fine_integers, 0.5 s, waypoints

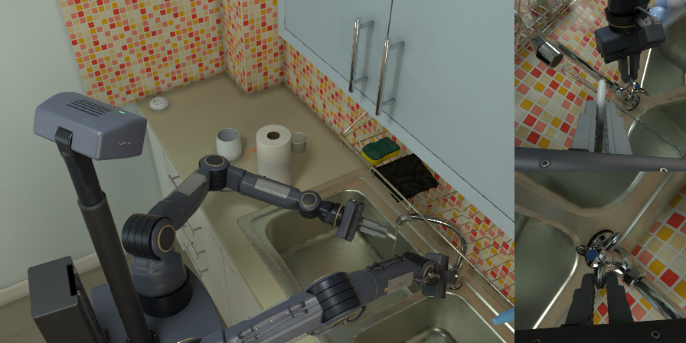R 804 -114 62, 68 10 -72, 47 70 54, 12. L 684 52 142, 69 -72 -9, -46 -35 -81, 8. Base. Camera 36 -794 1339, 23 69 -68, 93 -35 -4
80393,-11389,6196,8983,22671,4860,1179,68384,5225,14210,-14305,17286,-20475,753,0,0,0

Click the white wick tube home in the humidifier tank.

80405,-11329,6184,8950,22678,4902,3,68233,4931,14336,-14303,17305,-20469,0,3,-2,0
